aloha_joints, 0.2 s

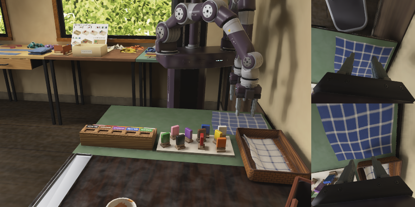R joints -27 54 19 66 0 41 48, 500 39 96, 0 0 -100, 35 94 0, 50. L joints -18 11 56 103 -2 11 -1, 318 107 95, -1 1 -100, 36 93 0, 50. Torso joints 673. Base. Camera 1401 -547 525, -91 20 -36, 21 98 0
[-0.314, 0.194, 0.974, 1.798, -0.029, 0.187, -0.022, 0.53, -0.479, 0.940, 0.328, 1.157, 0.003, 0.717, 0.836, 0.53, 0.673, 0.000, 0.000, 0.000]

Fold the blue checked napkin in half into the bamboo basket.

[-0.307, 0.275, 1.020, 1.743, -0.054, 0.108, -0.016, 0.53, -0.480, 0.998, 0.345, 1.129, -0.001, 0.662, 0.856, 0.53, 0.673, 0.000, 0.000, 0.000]
